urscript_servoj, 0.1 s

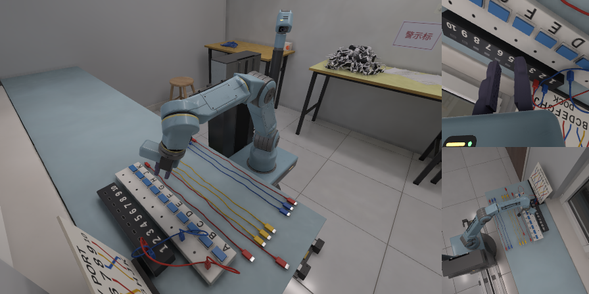R joints 74 29 -17 66 -33 89 -59, 78 -590 139, -25 -21 -95, 76 56 -33, 19. Torso joints 176. Base. Camera 478 -782 555, -55 58 -60, 72 70 2
servoj([1.2829, 0.5102, -0.2952, 1.1441, -0.5810, 1.5533, -1.0314])
rq_move(188)
set_torso([0.176])
set_base([0.000, 0.000, 0.0000])

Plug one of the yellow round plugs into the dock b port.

servoj([1.2902, 0.4947, -0.3096, 1.1768, -0.6698, 1.6049, -1.1783])
